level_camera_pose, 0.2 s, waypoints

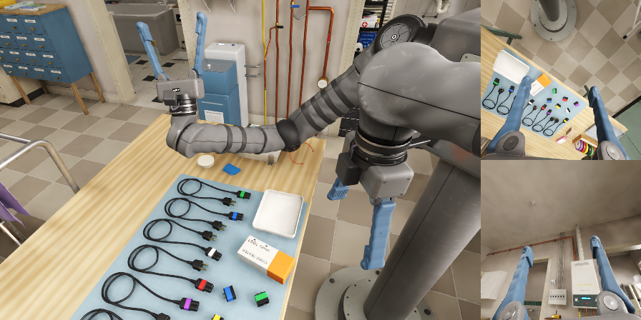R -159 160 652, -4 -89 45, 98 -11 -15, 124. L 165 400 288, 0 100 0, 13 0 -99, 124. Camera 662, -4 65 76, 100 6 0
R460540413496411545598489485124 L541600322500600500513500401124

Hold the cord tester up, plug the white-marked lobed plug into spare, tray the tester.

R467552395506404471579523443124
